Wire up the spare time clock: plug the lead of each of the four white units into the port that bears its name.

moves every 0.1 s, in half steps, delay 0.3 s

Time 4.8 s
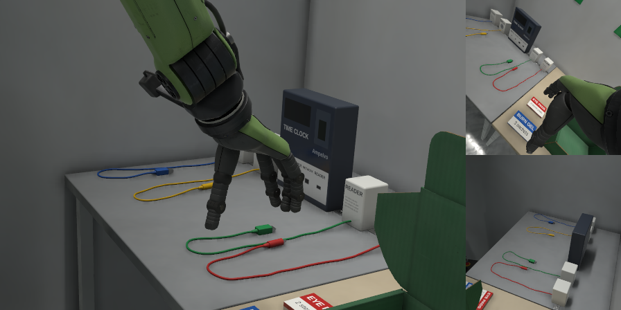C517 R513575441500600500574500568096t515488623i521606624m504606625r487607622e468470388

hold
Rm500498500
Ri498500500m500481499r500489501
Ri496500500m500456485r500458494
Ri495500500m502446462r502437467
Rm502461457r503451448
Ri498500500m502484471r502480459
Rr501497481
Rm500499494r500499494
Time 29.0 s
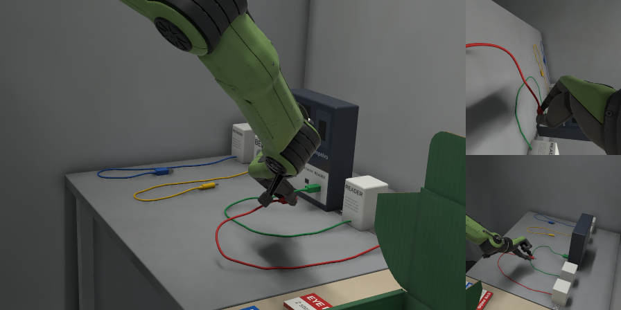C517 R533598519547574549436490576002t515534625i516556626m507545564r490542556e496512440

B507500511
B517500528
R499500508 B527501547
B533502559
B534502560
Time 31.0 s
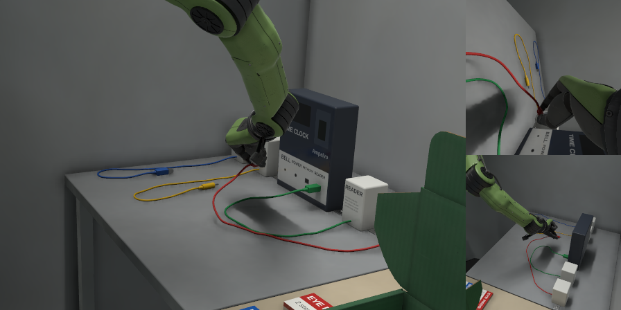C517 R522599570538573557423491563002t512534625i517556626m507545564r490542556e502513484

R517518512497522492500
R517518512497524492500
R515518512497524494500
R515518510497522494500
R517516510499518494500
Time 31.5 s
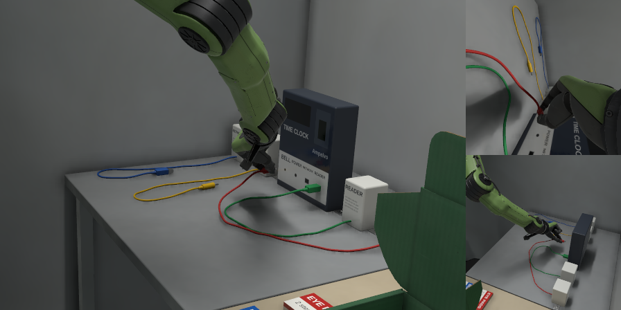C517 R528604574554571546436498577002t512534625i517556626m507545564r490542556e498521485

R519510512502512496500
R517506510504506496500
R511502507
Rt503510497i501491497
hold
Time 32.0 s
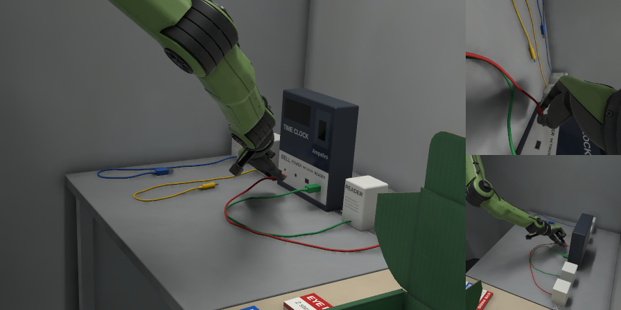C517 R534607576564568536450501586002t512534624i517556626m507545564r490542556e494528487

hold
hold
R504500504502498498500
R509500507504498496500
R509502507
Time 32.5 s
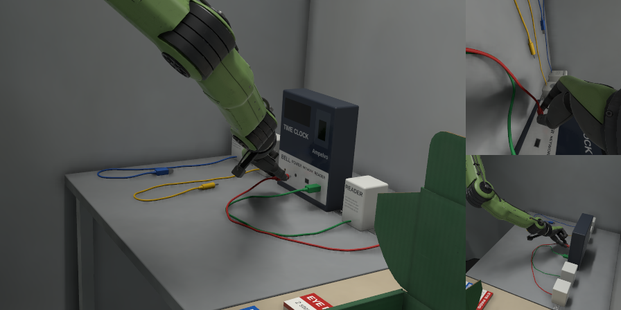C517 R535608577564567536450501587002t513534624i516556626m507545564r490542556e494528487

R507500505502502498500
R506500503
R506500503502500498500
R507500505
R507500505502502500500
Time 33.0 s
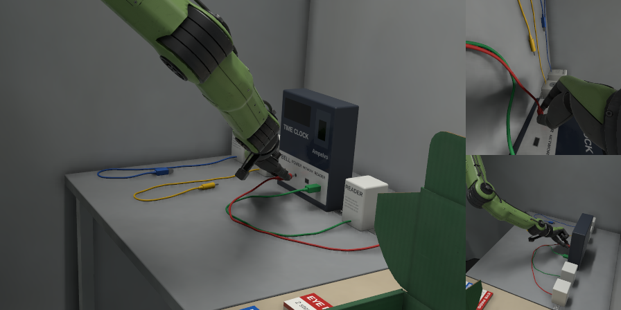C517 R536608578566565538450501586002t513534624i516556626m507545564r490542556e493530489

hold
R504500502t500512496i501489496r500501500
Rt501514496i502487496m500500499
Rt501515495i503486495
Rt501518494i503483493r500500499
